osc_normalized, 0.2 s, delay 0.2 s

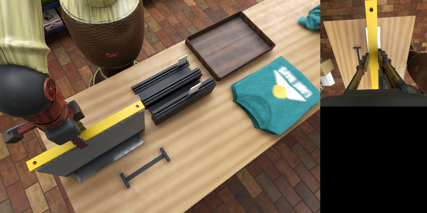R 656 -104 1071, 0 0 -100, -94 -35 0, 27. Camera 830 49 1627, -37 13 -92, 21 98 6

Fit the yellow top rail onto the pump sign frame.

[0.003, 0.006, -0.038, -0.003, 0.002, 0.014, 1.00]
